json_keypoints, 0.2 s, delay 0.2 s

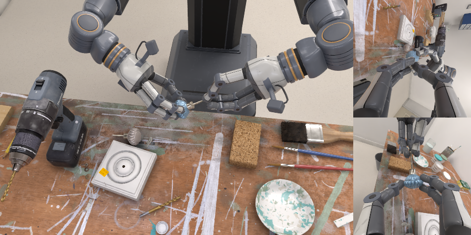R 725 -34 127, 34 82 -47, 87 -9 48, 30, tips 0 -24 145, 12 24 146, -12 22 146. L 722 38 158, 20 -85 -49, 3 -50 87, 0, tips 0 8 145, 12 -3 144, -12 -9 147. Camera 1081 48 660, -52 -13 -85, -15 99 -6
{"right": {"points": [684.1, -132.1, 182.8, 703.4, -31.9, 114.9, 747.0, -36.5, 138.9], "thumb": [0.0, -24.3, 144.9], "index": [11.5, 23.7, 146.2], "middle": [-11.5, 21.8, 145.6]}, "left": {"points": [697.8, 139.0, 217.8, 722.3, 32.5, 167.1, 721.6, 42.5, 149.8], "thumb": [0.0, 8.5, 144.7], "index": [11.5, -2.8, 144.2], "middle": [-11.5, -8.6, 146.9]}}

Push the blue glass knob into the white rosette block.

{"right": {"points": [684.2, -132.3, 183.0, 709.9, -32.7, 118.7, 740.7, -36.0, 135.7], "thumb": [0.0, 5.9, 131.2], "index": [11.5, -1.2, 137.2], "middle": [-11.5, -2.7, 135.0]}, "left": {"points": [694.6, 140.9, 214.2, 727.2, 38.5, 159.8, 710.9, 41.3, 148.5], "thumb": [0.0, 2.3, 141.5], "index": [11.5, -0.9, 144.2], "middle": [-11.5, 0.4, 142.9]}}
